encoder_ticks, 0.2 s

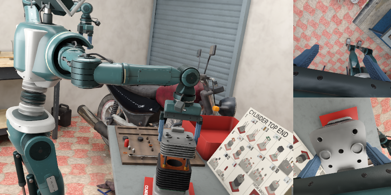R joints 85 107 -83 87 -89 92 -74, 252 -654 216, 0 0 -100, -81 59 0, 102. L joints -9 120 26 112 123 -92 32, 357 347 372, 0 0 -100, 0 -100 0, 110. Torso joints 488. Base. Camera -396 -1345 592, 57 78 -26, 82 -56 12
3015,3270,1103,3040,1037,3097,1209,102,1943,3411,2346,3326,3446,1005,2416,110,488,0,0,2048

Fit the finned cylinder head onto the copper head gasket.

3000,3273,1073,3047,1043,3052,1211,88,1945,3407,2344,3327,3444,1004,2414,110,489,0,0,2048
